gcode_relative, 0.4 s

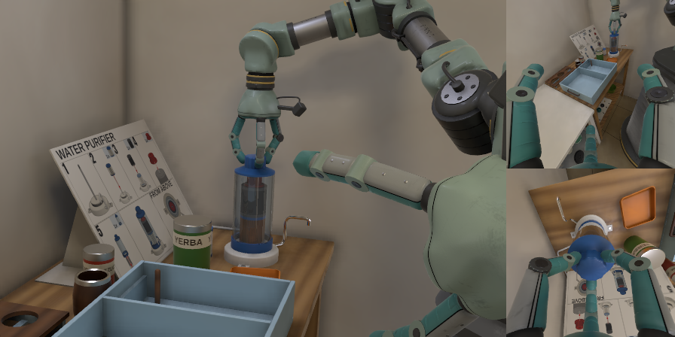R 115 -712 225, 0 -1 -100, 100 9 0, 38, tips 0 -24 146, 24 12 146, -25 16 146. L 467 69 355, -13 -95 -28, -94 3 34, 142, tips 0 82 147, 71 -41 147, -71 -41 147. Base. Camera 781 390 498, -50 -84 -22, -86 50 4

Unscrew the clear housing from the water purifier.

T1 G91 G1 X0.2 Y-2.0 Z0.5 A0.1 B0.2 C45.3 S23.8
T1 M100 (index) -1.7 1.4 -0.8
T1 M100 (middle) -0.3 -2.0 -1.0
T2 G91 G1 X0.4 Y0.3 Z-0.2
